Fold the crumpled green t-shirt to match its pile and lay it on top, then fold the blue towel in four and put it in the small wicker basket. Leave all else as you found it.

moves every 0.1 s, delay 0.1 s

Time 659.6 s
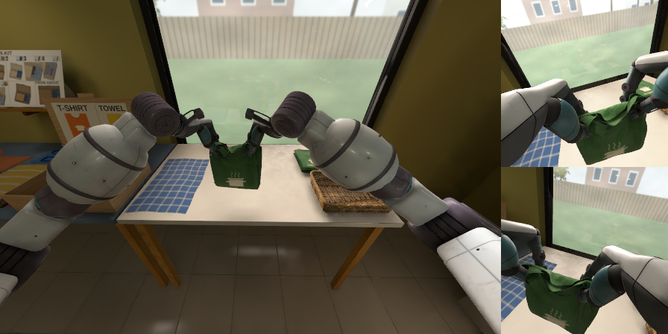C535 R500572384463591517501482598001t522543655i532565655m506563656e614580303 L469572385538591516499518402000t520459654i531441654m505437654e371586288 E500535

B510485500
B512481500
B514478499
R501500500 B516476499
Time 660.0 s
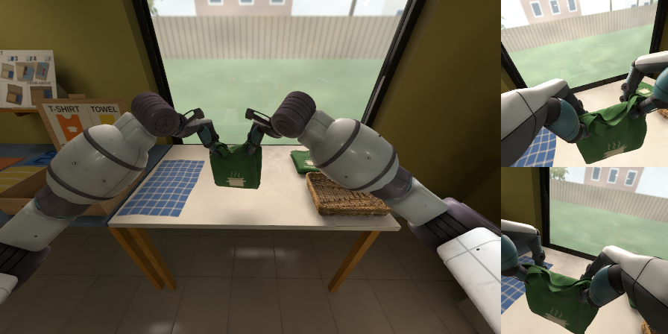C535 R501572384463591517501482598001t522543655i532565655m506563656e614580303 L469572385538591516499518402000t520459654i531441654m505437654e371586287 E500535

B518473500
B520471500
B521469500
B522467499
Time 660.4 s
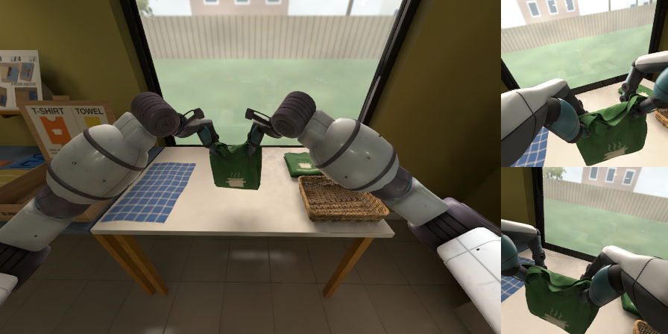C535 R500573384463591517501483598001t522543655i532565655m506563656e612580302 L469572385538591516499517402000t520459654i531441654m505437654e369586286 E500535

B523464499
B524463499
B525462500
B526462500
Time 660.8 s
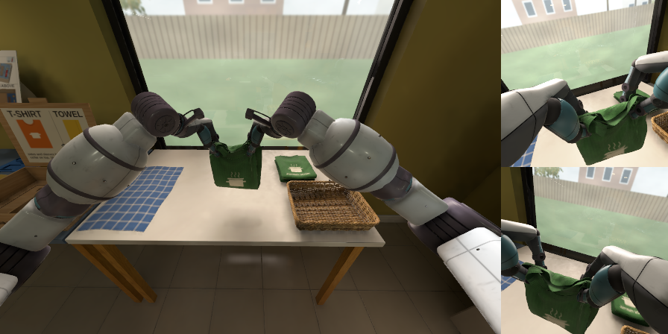C535 R500573384463591517501483598001t522543655i532565655m506563656e612580302 L469572385538591516499517402000t520459654i531441654m505437654e368586286 E500535

B526461500
B526461499
B526461499
B526461499
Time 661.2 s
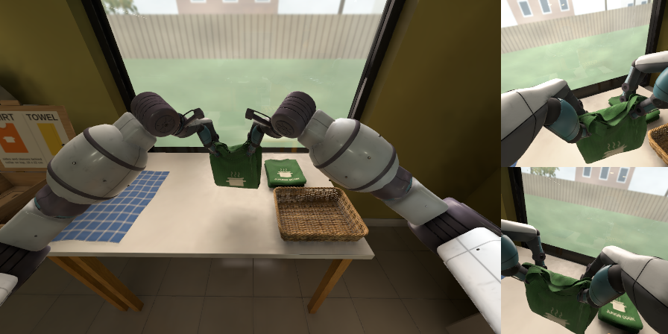C535 R500573384463591517501483598001t522543655i532565655m506563656e612580302 L469572385538591516499517402000t520459654i531441654m505437654e368586286 E500535

B525462500
B524463500
B524464499
B523466499
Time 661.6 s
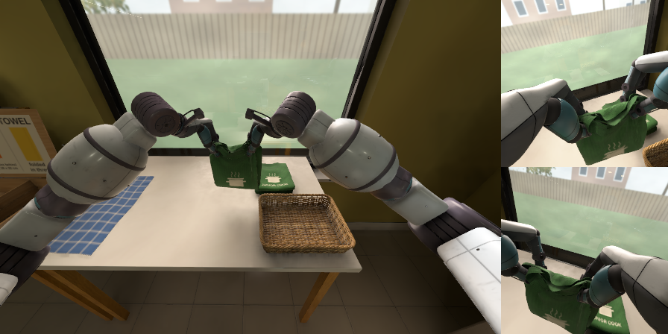C535 R500573384463591517501483598001t522543655i532565655m506563656e614580303 L469572385538591516499517402000t520459654i531441654m505437654e370586287 E500535

B521468500
B519470500
B518473500
B517476499
